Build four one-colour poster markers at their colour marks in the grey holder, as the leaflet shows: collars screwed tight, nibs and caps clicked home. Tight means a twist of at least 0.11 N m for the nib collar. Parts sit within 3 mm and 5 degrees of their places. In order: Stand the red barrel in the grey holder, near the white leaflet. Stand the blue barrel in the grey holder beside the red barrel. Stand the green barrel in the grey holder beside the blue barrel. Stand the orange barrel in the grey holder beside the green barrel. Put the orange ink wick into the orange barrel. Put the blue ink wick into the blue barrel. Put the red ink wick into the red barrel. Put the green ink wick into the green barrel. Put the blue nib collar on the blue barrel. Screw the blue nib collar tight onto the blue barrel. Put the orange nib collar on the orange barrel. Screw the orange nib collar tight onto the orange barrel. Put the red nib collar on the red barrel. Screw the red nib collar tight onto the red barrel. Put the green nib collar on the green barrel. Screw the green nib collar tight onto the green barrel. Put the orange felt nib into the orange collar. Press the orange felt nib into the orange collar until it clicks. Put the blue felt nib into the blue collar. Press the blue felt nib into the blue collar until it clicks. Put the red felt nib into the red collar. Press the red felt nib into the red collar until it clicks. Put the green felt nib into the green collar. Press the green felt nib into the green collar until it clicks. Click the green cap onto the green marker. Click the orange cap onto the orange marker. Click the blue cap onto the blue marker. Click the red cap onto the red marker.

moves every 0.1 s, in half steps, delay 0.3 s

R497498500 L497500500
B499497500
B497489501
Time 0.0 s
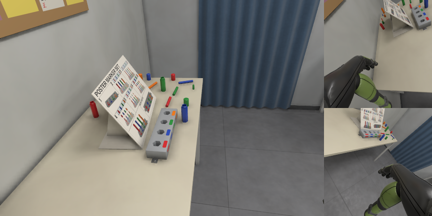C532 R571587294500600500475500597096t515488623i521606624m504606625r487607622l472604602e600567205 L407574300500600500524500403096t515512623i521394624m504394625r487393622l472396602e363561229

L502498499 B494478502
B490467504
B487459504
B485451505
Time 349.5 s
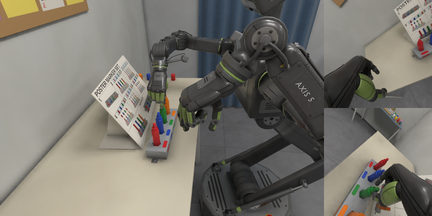C532 R489613444497600499481498402010t515529624i515564625m507544569r490542561l478540556e516573539 L514572349500600500600500491027t515483625i515425625m506456574r490459566l479461559e583577322

R498480504t500505500i500495500m499500504r500499503
R500488503l500500501
Rt500505500i500495500m500500503r500499502
Rt500504500i501495500
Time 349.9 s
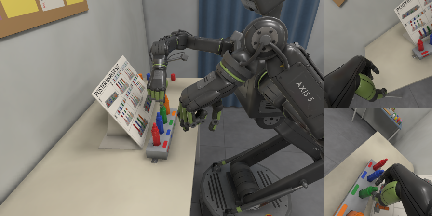C532 R488611444497600499481498402008t515530624i515563625m506544571r490542564l479539559e516573539 L514572349500600500600500491027t515483625i515425625m506456574r490459566l479461559e583577322

Rt500504500i501495500
Rt500501500i501497500
Rt500504498i500496498m500500499
Rt501509497i501492497m500500497r500500497l501501498
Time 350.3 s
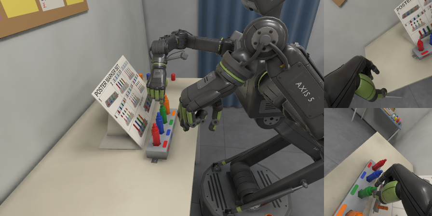C532 R488610444497600499481498402000t515536625i516558626m506544574r490540566l479539559e516572539 L514572349500600500600500491027t515483625i515425625m506456574r490459566l479461559e583577322

Rt501512496i501490496
Rm500500497r500500497l501500497
R501502502i502489496m500500497r500500497l501500497
R501508502m500500497
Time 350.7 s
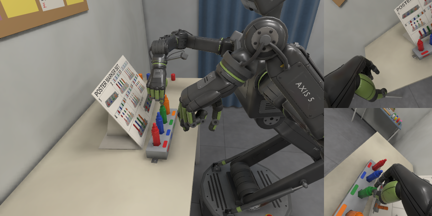C532 R488610444497600499481498402000t515536624i516556625m506544573r490540564l479539558e516572539 L514572349500600500600500491027t515483625i515425625m506456574r490459566l479461559e583577322

R501512502m500500497r500500497l500500498
R501518504m500500497r500500497l500500498
R501520504
Rm500500497r500501497l500501498
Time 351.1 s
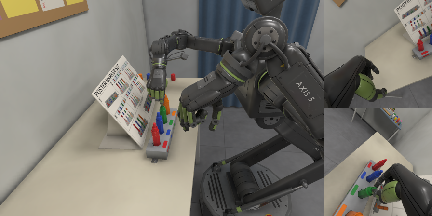C532 R488611444497600499481498402000t515537624i516556625m506544569r490540561l479540555e516573539 L514572349500600500600500491027t515483625i515425625m506456574r490459566l479461559e583577322

R500510503e501494502
R500498503t502511497m500500497l500501498e500490497
R500488503
R501478502m500501498r500501499l500501499
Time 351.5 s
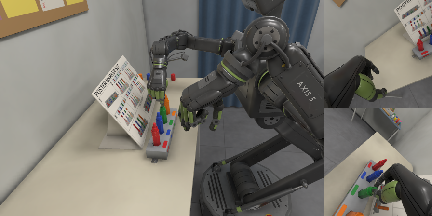C532 R488611444497600498481497402000t515537624i516556625m506544566r490541558l479540553e516573539 L514572349500600500600500491027t515483625i515425625m506456574r490459566l479461559e583577322

R501476502
R503486503
Rt502511496r499502499
hold
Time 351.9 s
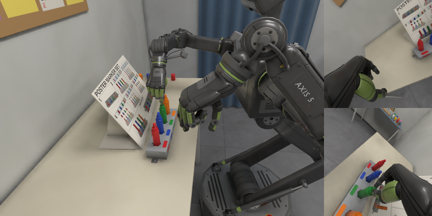C532 R488608444497600499481498402000t515537624i516556625m506545563r490542556l478541551e516571539 L514572349500600500600500491027t515483625i515425625m506456574r490459566l479461559e583577322

hold
R501506502
R501514502t502508497i501492497
R501514502t500503499i500497499
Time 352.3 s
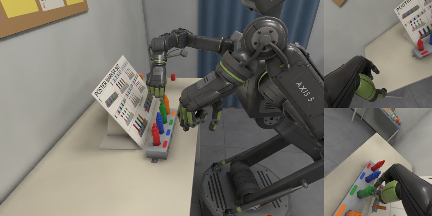C532 R488607444497600499481498402000t515537624i516556625m506545563r490543556l478542551e516571539 L514572349500600500600500491027t515483625i515425625m506456574r490459566l479461559e583577322

R501508502t500499500i500501500
Rt500497500i500503500
R503498503500502500500t500495500i500505500
Rt500492500i499509500m500498503r500498504l501498502
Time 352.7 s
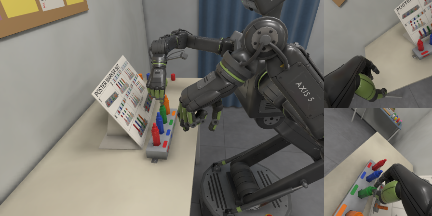C532 R488610444497600499481498402000t515536624i516556625m506545563r490543556l478542551e516572539 L514572349500600500600500491027t515483625i515425625m506456574r490459566l479461559e583577322

R501492502500498500500t500494500i499507500m500499504r500499503l501498505
R501468502m500499508r500498507l500499504
R501444502m500500505r500499504l500499503
R501436502r500500504l500500502
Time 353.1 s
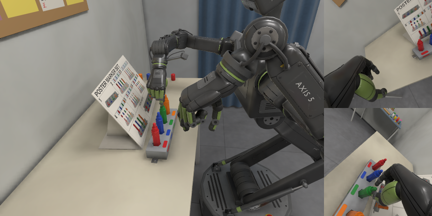C532 R488610444497600499480499402009t515530624i516563625m506544564r490542558l478540552e516572539 L514572349500600500600500491027t515483625i515425625m506456574r490459566l479461559e583577322

R504444502m500500502r500500502e505468493
R503466503m500500502r500500502l501500502
Rm500500502r500500502
Rm500500502r500500502l500500502
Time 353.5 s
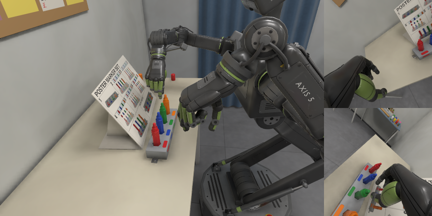C532 R488598444497600499481498402012t515528624i515566625m507543570r490541563l478539557e517566538 L514572349500600500600500491027t515483625i515425625m506456574r490459566l479461559e583577322

Rm500500502l500500502
Rr500499501
Rt500496501i500506501m499500505
Rt500484502i500519502m499505523
Rt500470501i503530501m498528544
Rt500466498i506532498m498552545
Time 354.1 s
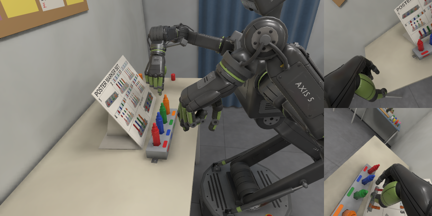C532 R488597444497600499481498402012t515528624i515566625m507543573r490541566l478539560e517565538 L514572349500600500600500491027t515483625i515425625m506456574r490459566l479461559e583577322

Rt500474497i507522497m500552528
Ri506511498m503536508
Rm502519500
hold
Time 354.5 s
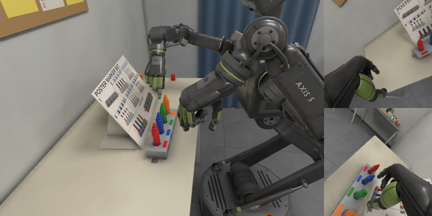C532 R488597444497600499481498402064t515501626i518595627m503566617r490540566l478539560e517565538 L514572349500600500600500491027t515483625i515425625m506456574r490459566l479461559e583577322

R505500506t500505501i500494501m500493500
R517508530500498500500t500516501i500488500m500488500
R532518557500496500500t500516501i500490500m500488500
R545528579500494500500t500513500m500488500
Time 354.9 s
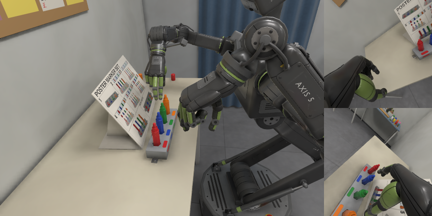C532 R488597444497600499481498402096t515488623i524604625m506605625r490540566l478539560e517565538 L514572349500600500600500491027t515483625i515425625m506456574r490459566l479461559e583577322

R553534589499492498500t500512500i500492499m500488500
R554536590500490497500t500514500i500489500m500488500e549526584
R553540589502490499500t500506500i500489500m500489500
R553544586502492499500t500504500i500490500m500495500
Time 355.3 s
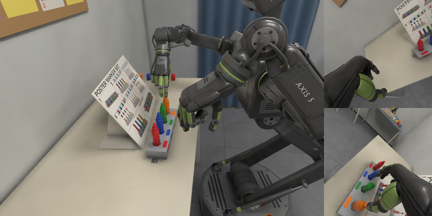C532 R494601455497600499484498401073t515504624i523592626m506592625r490540566l478539560e521569549 L514572349500600500600500491027t515483625i515425625m506456574r490459566l479461559e583577322

R552548587500492497500t500502500i500495500m500496500
R549552584502490496500i500496500
R545556579503490497500t500499500i500499500m500499500
R534554560502494499500t500504499i500496499m500497499r500500499l501500499
